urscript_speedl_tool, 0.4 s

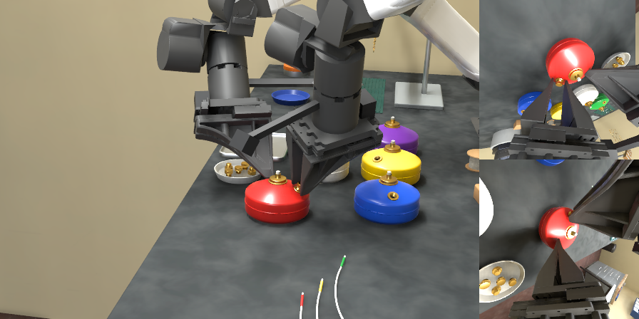R 43 405 984, 9 77 -63, 10 -64 -77, 0. L 83 403 939, 3 93 36, -41 -31 86, 21. Camera 454, 0 37 93, 100 -1 0

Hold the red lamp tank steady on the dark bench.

speedl(in_tool([0.000, 0.000, 0.000, 0.00, 0.00, 0.00]), a=5) # right
rq_move(255) # right
speedl(in_tool([-0.001, -0.003, -0.001, -0.69, 0.10, -1.37]), a=5) # left
rq_move(184) # left
